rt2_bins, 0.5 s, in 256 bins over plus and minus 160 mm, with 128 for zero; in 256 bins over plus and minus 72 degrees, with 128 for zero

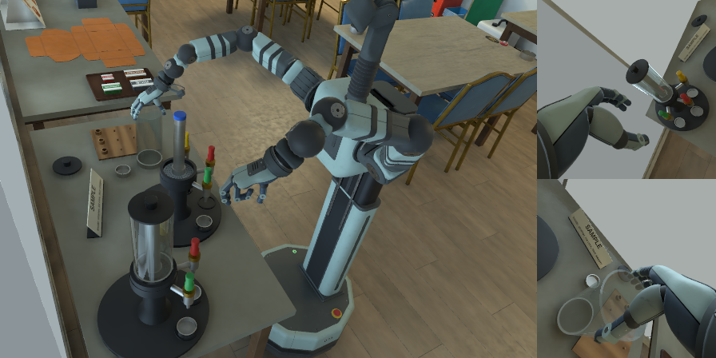R 542 -502 973, 1 1 -100, 100 0 1, 81, tips 14 -16 100, 18 92 102, 3 91 104, -11 88 102. L 570 274 1287, -1 0 -100, -93 37 1, 55, tips 13 -5 104, 20 -73 105, 6 -73 106, -8 -34 55. Base. Camera 928 827 1939, -45 -60 -66, -87 47 16

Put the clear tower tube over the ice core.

0 128 128 128 128 128 128 2 126 127 127 128 126 128 128 127 129 128 127 128 128 128 128 128 128 128 79 128 128 128 128 128 128 128 128 128 128 128 128 128 128 128
